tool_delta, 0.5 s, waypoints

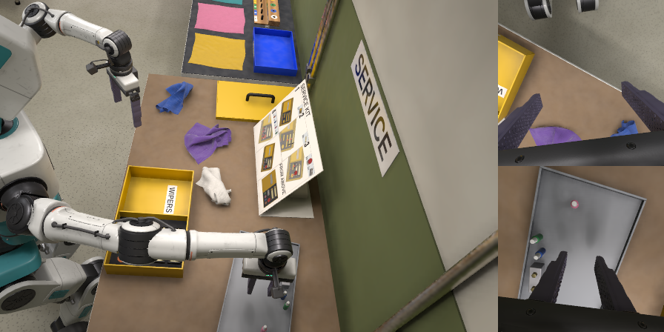R 168 1045 423, 0 100 0, -100 0 6, 45. L -286 947 976, 0 100 0, -62 0 79, 128. Base. Camera 1131, 10 77 63, 99 -13 0

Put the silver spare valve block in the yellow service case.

R500500500500500500500 L500500500 B548500500
